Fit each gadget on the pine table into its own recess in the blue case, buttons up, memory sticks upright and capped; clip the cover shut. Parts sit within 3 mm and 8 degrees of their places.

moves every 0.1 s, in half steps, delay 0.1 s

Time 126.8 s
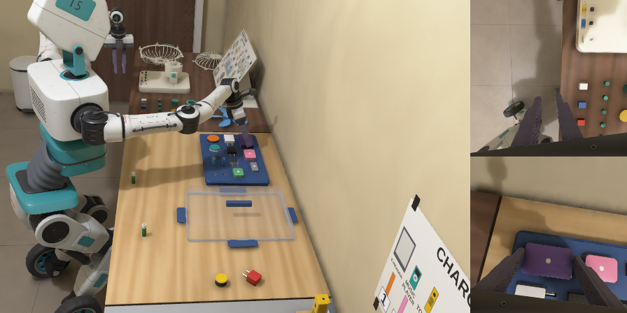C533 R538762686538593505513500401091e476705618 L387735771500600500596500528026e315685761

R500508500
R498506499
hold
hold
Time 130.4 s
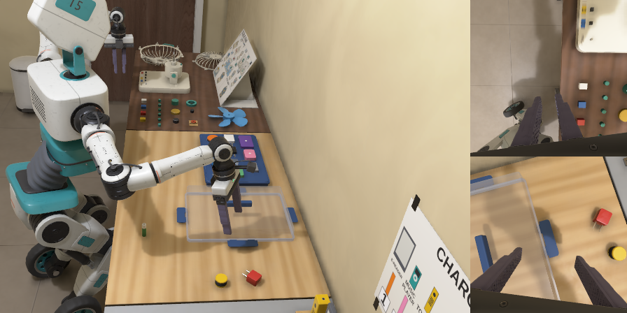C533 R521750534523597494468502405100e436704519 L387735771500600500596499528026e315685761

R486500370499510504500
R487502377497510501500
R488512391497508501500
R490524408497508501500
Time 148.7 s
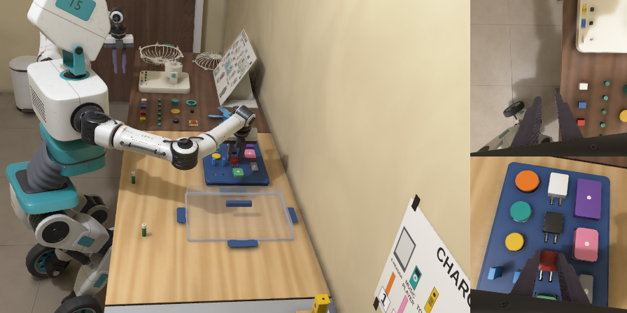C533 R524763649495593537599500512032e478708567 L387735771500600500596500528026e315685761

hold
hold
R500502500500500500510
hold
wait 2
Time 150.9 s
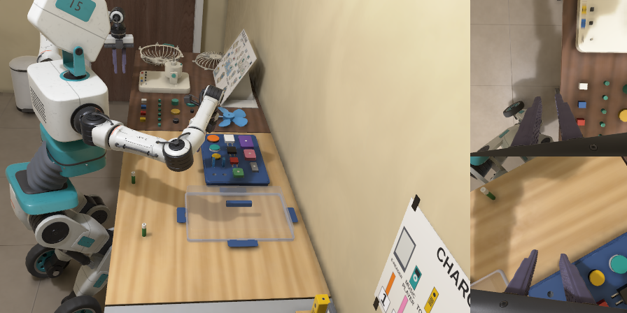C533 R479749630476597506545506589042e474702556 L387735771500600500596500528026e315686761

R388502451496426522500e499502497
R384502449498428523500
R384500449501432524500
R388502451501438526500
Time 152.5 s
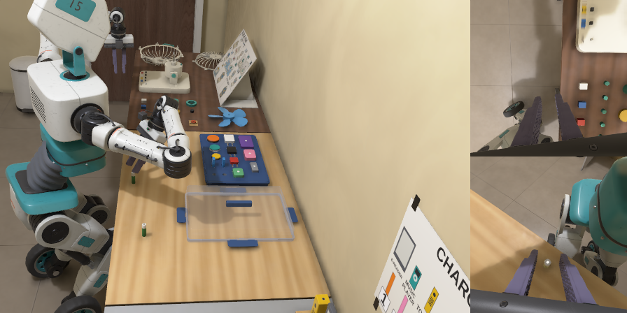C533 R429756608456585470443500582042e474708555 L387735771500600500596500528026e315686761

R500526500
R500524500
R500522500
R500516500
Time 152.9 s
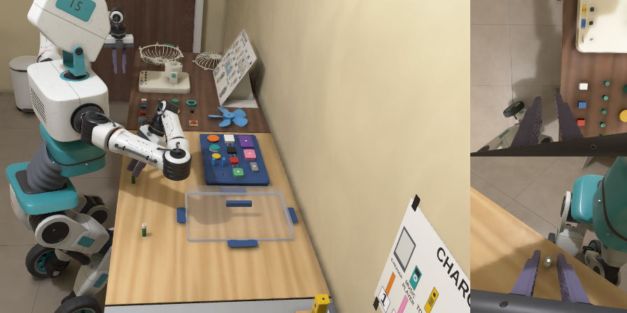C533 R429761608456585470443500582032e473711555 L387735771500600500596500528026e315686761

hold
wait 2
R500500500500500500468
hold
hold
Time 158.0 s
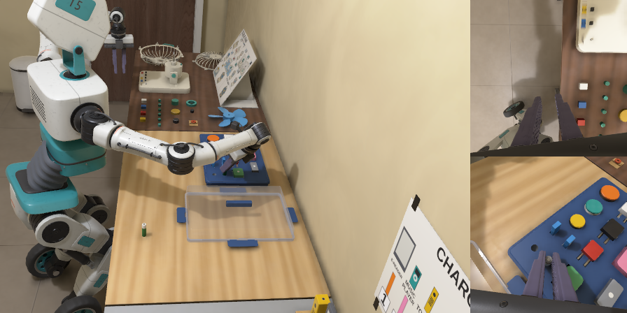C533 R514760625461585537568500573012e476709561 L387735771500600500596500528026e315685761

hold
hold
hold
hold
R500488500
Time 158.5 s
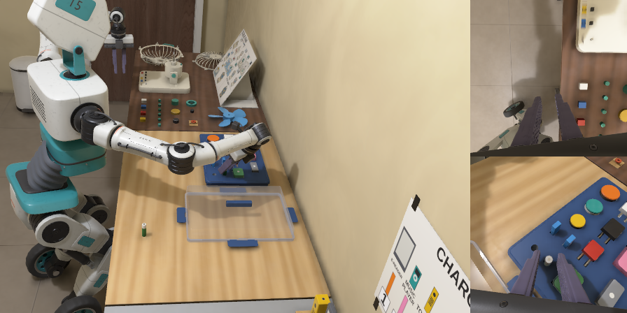C533 R514761625461584536568501573032e476709562 L387735771500600500596500528026e315685761

R500470500
R495460492499500497500
R483462478
R466470455497500497500
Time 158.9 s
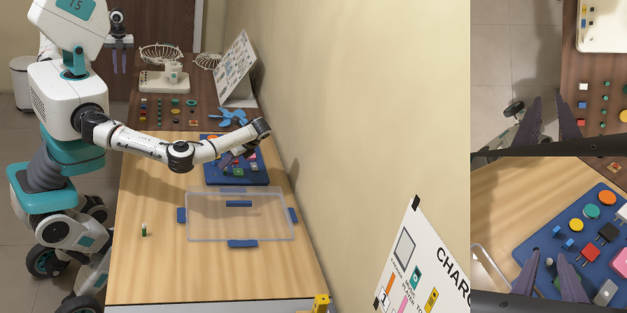C533 R513754624462585536568500573032e476707561 L387735771500600500596500528026e315685761

R450482434495500496500
R437490418495502496500
R429496406493502495500
R425498400492500493500
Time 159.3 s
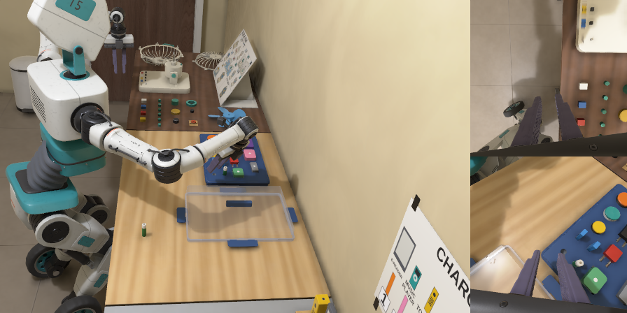C533 R501751609466588533569500572032e467705544 L387735771500600500596500528026e315685761

R425500400492500493500
R425500400490500492500
R425500400490500494500e402492432
R423500400490502494500e393498440
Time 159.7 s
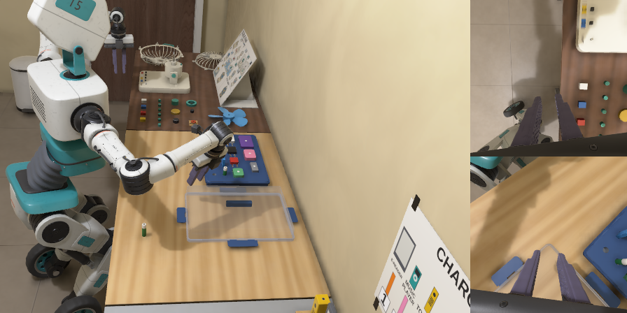C533 R484750587473592527570500572032e447703525 L387735771500600500596500528026e315685761

R425502400490502492500e386498450
R425502400492500493500e378488460
R424500402492500493500e369458473
R426500403491500495500e368440488
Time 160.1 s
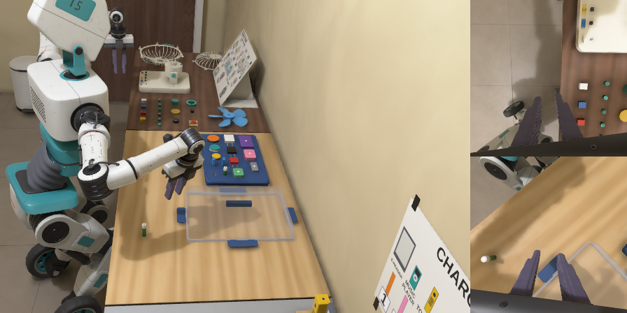C533 R468751565479595522571499571032e422702514 L387735771500600500596500528026e315685761

R431500407491500495500e378456500
R439506419493500495500e399486506
R450516434493502495500
R464522454
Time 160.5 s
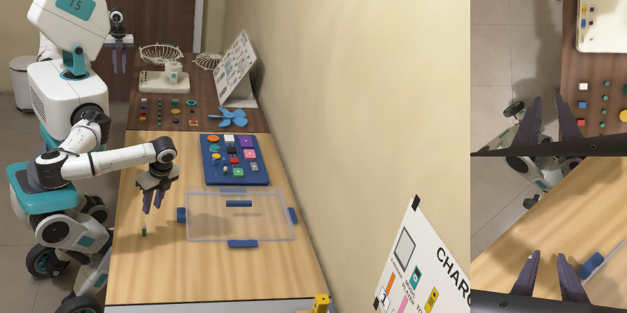C533 R453752546484597517571499570032e394693513 L387735771500600500596499528026e315685761

R478526472496500499500
R491522486
R496510494
hold
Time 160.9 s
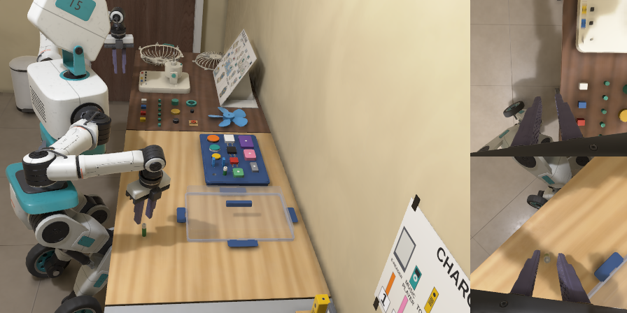C533 R449757541486598515572500570032e385695514 L387735771500600500596500528026e315685761

hold
R502510501
R502522501
R500526500
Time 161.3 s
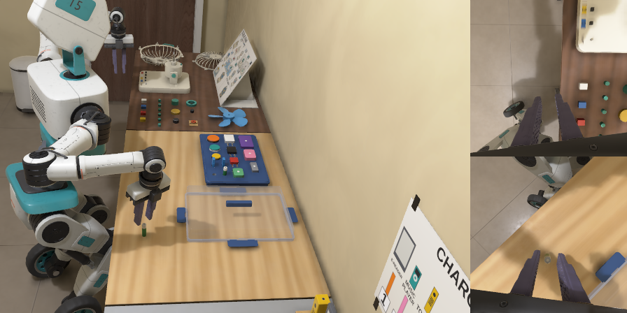C533 R449758541486598515572500570032e385695514 L387735771500600500596500528026e315685761

R498524499
R500524500
R500520500
R500512500
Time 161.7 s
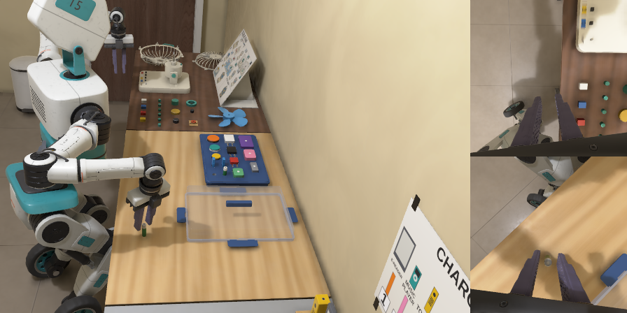C533 R449764541485598515572500570032e385695514 L387735771500600500596500528026e315685761

hold
hold
hold
R500500500500500500468
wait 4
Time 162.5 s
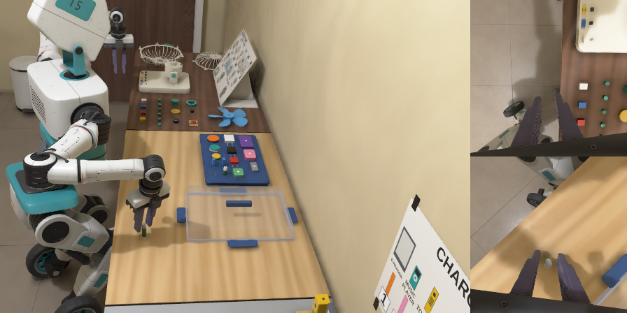C533 R449765541486598515572500570032e385696514 L387735771500600500596500528026e315685761

hold
hold
hold
R502488501
R502464501500498500500
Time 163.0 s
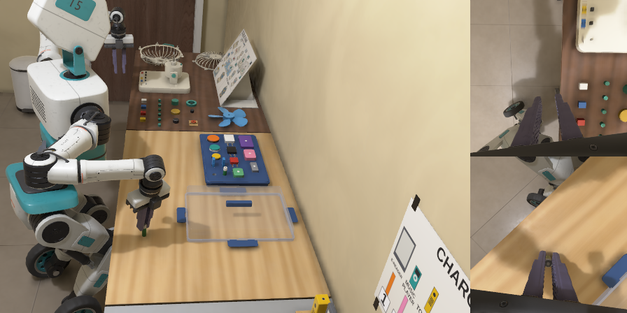C533 R449765541485598515572500570012e385696514 L387735771500600500596500528026e315685761

R505446508500496500500e511498498
R512436520500492500500
R523440535500488500500
R535454554501486503500
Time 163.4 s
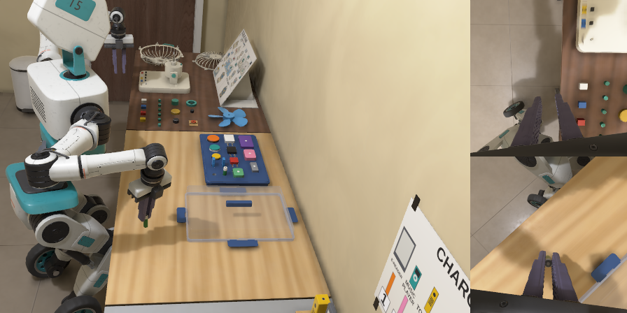C533 R450754543486598514569500572012e388695514 L387735771500600501596500528026e315685761

R546470571501482503500e588476495
R555486585500478500500e604470503
R563496597501476498500e621494508
R568500603503474499500
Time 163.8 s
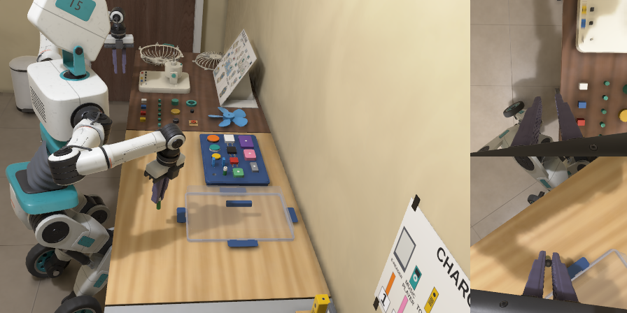C533 R460747557483598511559501581012e407689513 L387735771500600501596500528026e315685761

R569502604503474499500
R569502606501472498500
R569500606501472498500
R569500606500472500500
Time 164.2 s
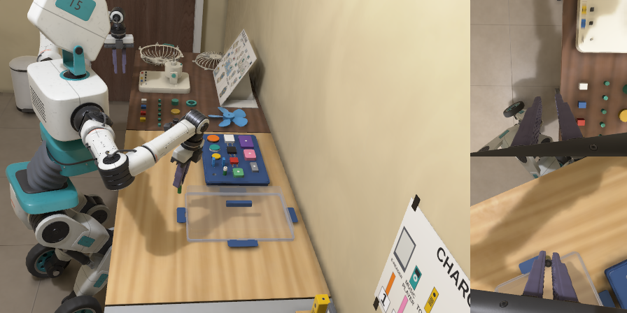C533 R475747580481598508541501591012e439697520 L387735771500600501596500528026e315685761

R569502606500472500500e621558604
R569502606501474498500e598528608
R566500602501476496500e578502605
R562506595501478496500e557492592
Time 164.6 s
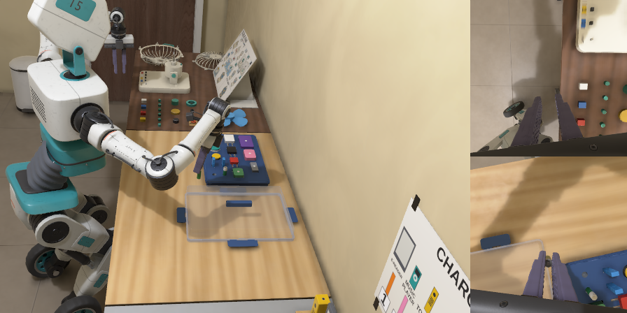C533 R490747603478598504521501598012e466709543 L387735771500600501596500528026e315685761

R553516578501482496500e540486575
R540528558501488498500e525482552
R527536536501492498500e512486526
R513538516e501494503
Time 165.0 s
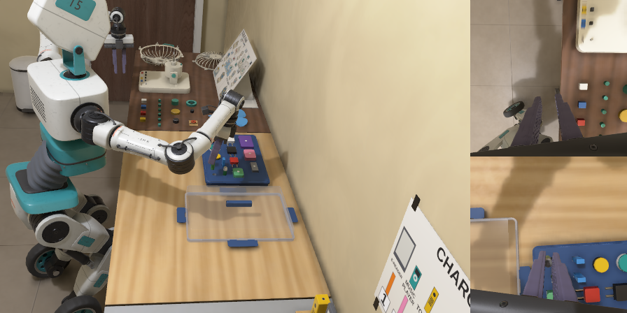C533 R501750621478598501508501600012e476706561 L387735771500600501596500528026e315685761

R504528501
R501512498
hold
R500500500500498500500
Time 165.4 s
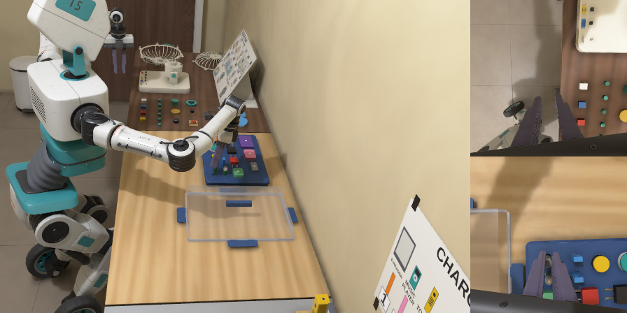C533 R503756623479598501506500600012e476706561 L387735771500600500596500528026e315685761

hold
hold
R500502500
R498508499
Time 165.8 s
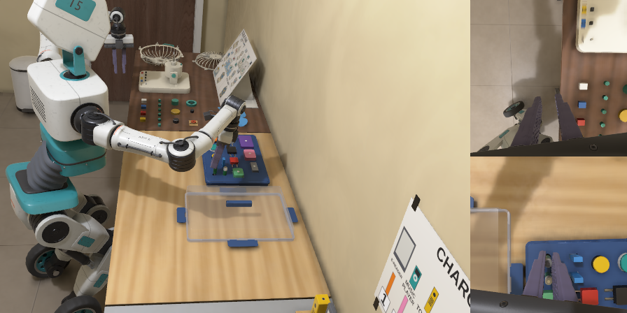C533 R503756623479598501505500600012e476706561 L387735771500600500596500528026e315685761

R498510499
R498510499
R500510500
R500510500
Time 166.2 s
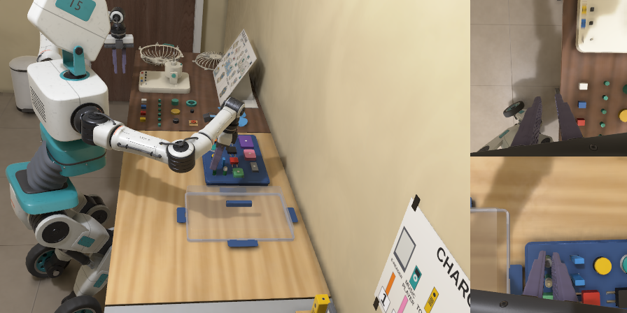C533 R503758623479598501505500600012e476706561 L387735771500600500596500528026e315685761

R500510500
R500510500
R500510500
R500510500
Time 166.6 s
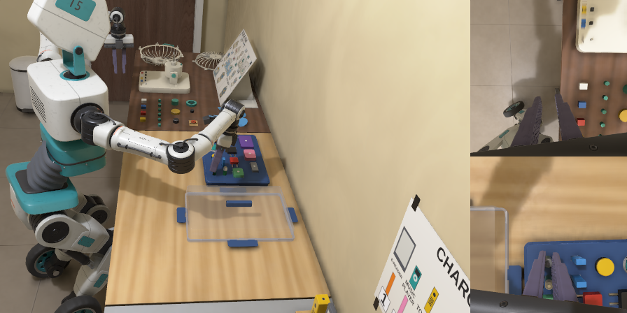C533 R503760623479598501505500600012e476707561 L387735771500600500596500528026e315685761

R500508500
hold
hold
R500502500500500500530
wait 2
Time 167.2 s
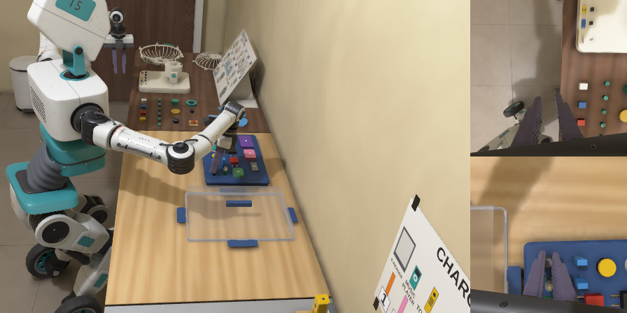C533 R503761623479598501505500600012e476708561 L387735771500600500596500528026e315685761

hold
hold
hold
R501492498498504499500
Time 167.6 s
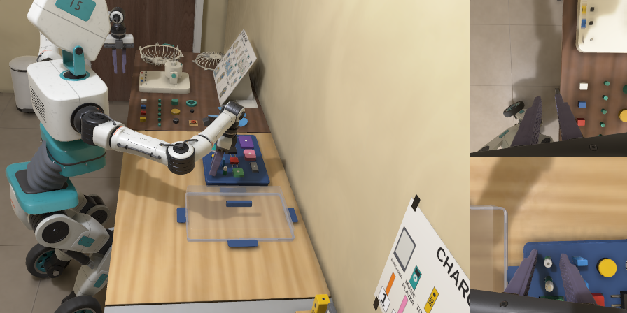C533 R503762623479598501505500600042e476708560 L387735771500600500596500528026e315685761

R501476496498512499500
R505466491496524499500
R510462478491542496500
R517466468489556496500
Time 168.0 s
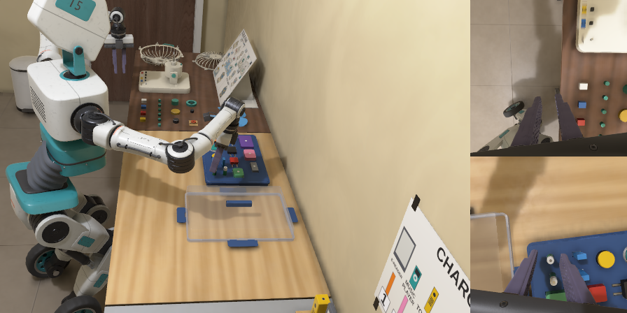C533 R504756621480598501519503598042e476706560 L387735771500600500596500528026e315685761

R519474460489566496500
R521484457489570496500
R519490456488570498500
R519494456489570496500
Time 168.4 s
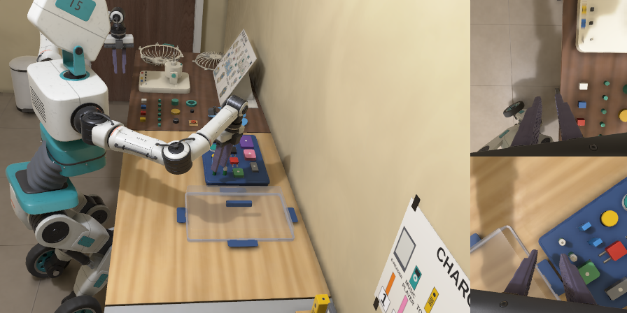C533 R508751612484599501564509576042e474704555 L387735771500600500596500528026e315685761

R521498457489572496500
R520500458489572496500
R519500460489570496500
R519500460491570495500
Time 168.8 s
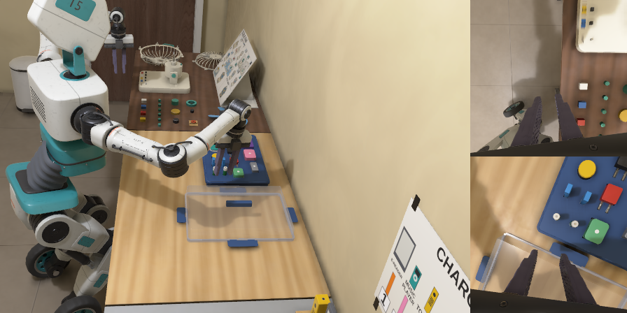C533 R512751603488599501595512530042e471704550 L387735771500600500596500528026e315685761

R519500460493572495500
R518500460493572495500
R517500461493572495500e486492482
R519500460493572495500
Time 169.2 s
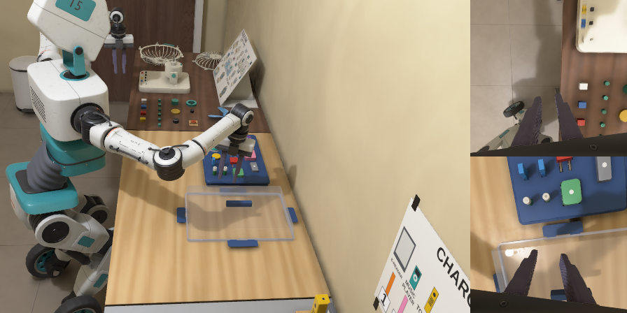C533 R516751594492600501597508476042e468704546 L387735771500600500596500528026e315685761

R519500460493570495500
R520500458495570496500
R521500457496572494500
R522500455496570494500
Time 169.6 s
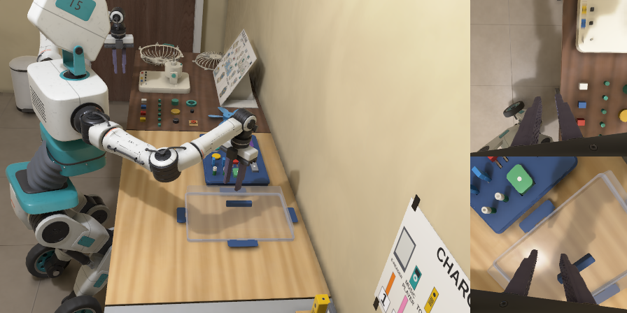C533 R521751585495600500570504429042e466703543 L387735771500600500596500528026e315685761

R522502455498566495500
R520502458500558496500
R516502463499548497500
R514504469499538497500
